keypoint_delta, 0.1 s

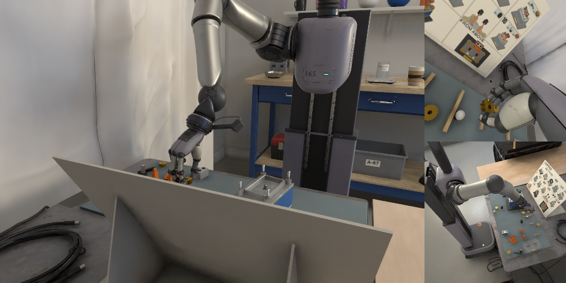R -60 301 653, -1 100 0, -70 -1 -72, 18, tips 14 23 104, 21 54 105, 5 55 104, -8 36 47. Base. Camera 1146, 0 31 95, 100 0 0

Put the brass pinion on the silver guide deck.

R562479486487499494512500511t502513496i499492498m500495498r500500500 B500500500
